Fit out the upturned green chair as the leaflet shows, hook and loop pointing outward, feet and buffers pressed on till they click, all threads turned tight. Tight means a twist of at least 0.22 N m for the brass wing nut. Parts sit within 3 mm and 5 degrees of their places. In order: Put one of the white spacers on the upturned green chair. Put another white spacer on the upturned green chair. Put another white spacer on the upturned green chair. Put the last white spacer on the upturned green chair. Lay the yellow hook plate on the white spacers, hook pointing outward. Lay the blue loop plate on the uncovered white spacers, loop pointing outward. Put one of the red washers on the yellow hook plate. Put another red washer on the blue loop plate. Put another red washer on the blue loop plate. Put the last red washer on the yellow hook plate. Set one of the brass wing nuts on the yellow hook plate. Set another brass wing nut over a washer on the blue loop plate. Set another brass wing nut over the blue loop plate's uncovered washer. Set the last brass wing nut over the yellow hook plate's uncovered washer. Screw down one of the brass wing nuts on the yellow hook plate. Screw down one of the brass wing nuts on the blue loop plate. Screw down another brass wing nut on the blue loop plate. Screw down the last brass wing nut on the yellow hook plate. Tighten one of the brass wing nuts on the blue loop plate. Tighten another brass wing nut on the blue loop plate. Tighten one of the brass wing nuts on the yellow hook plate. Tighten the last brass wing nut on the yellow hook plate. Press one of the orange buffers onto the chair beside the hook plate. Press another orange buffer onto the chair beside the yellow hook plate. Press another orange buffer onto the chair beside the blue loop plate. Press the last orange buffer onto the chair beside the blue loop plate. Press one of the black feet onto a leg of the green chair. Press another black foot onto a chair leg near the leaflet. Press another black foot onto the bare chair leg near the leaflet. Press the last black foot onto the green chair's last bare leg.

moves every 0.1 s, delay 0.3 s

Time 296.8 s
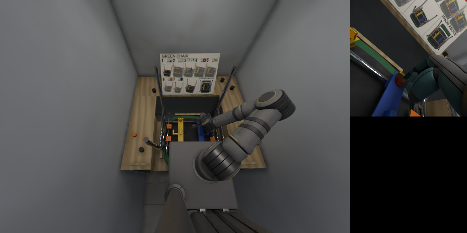C562 R548693348501600508509492599000t518537568i512556608m505537562e586580307 E500562

Ri500495498
Ri500499500
Ri499503501
Ri499504501
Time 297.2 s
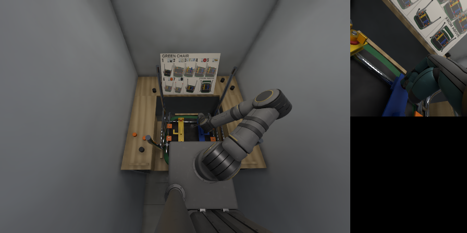C561 R541697349500600507509493599000t518536568i516535603m505537562e581585310 E500562

R500498501i499503501
R500491501i499503501
R500483502i500500501
R504480503i500501500
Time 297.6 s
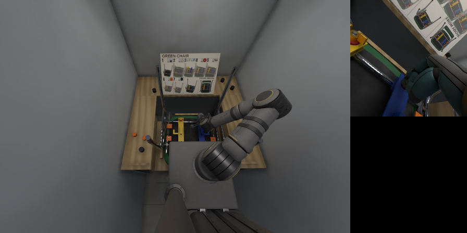C562 R546693348500600507509493599000t518537568i515538604m505537562e586581309 E500562

R508481505
R513487507
R516492508
R513497506i500501500e504496492
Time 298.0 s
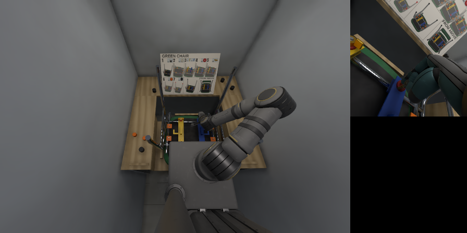C562 R547689349500600507509493599000t518537568i515539604m505537562e585577307 E500562

Re504499495
Ri500501500
Ri499503501
R501500501
